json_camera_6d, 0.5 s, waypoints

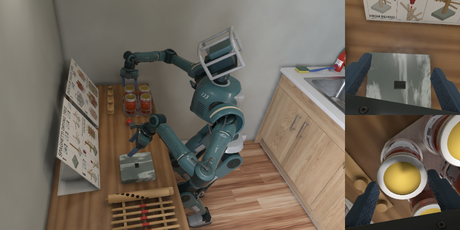R -286 -195 1702, -10 78 62, 98 17 -6, 69. L -198 153 1220, -63 62 46, -5 -63 77, 85. Base. Camera 1082, 10 -78 -62
{"right": {"position": [-0.286, -0.195, 1.702], "rotation": [0.152, -0.605, 0.782, 0.983, 0.175, -0.055], "gripper": 0.069}, "left": {"position": [-0.198, 0.153, 1.220], "rotation": [-0.771, -0.468, -0.432, -0.050, -0.632, 0.773], "gripper": 0.085}, "base": [0.000, 0.000, 0.000]}

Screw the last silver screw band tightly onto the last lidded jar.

{"right": {"position": [-0.286, -0.195, 1.702], "rotation": [-0.797, -0.438, 0.417, 0.596, -0.452, 0.664], "gripper": 0.057}, "left": {"position": [-0.198, 0.154, 1.220], "rotation": [-0.771, -0.468, -0.432, -0.050, -0.632, 0.773], "gripper": 0.085}, "base": [0.000, 0.000, 0.000]}
